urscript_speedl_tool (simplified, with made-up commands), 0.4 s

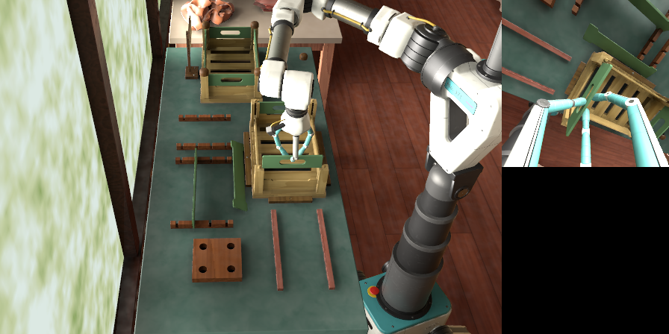R 150 1164 1209, 3 99 14, -3 -14 99, 17, tips 0 -4 197, 17 11 199, -17 11 200. Base. Camera 1328, 2 71 71, 100 -2 0

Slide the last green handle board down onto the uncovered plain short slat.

speedl(in_tool([0.001, -0.002, 0.013, 0.00, 0.00, 0.00]), a=5)
rq_move(236)
set_thumb([0.000, 0.000, 0.000])
set_index([0.000, 0.000, 0.000])
set_middle([0.000, 0.000, 0.000])
set_base([0.000, 0.000, 0.000])
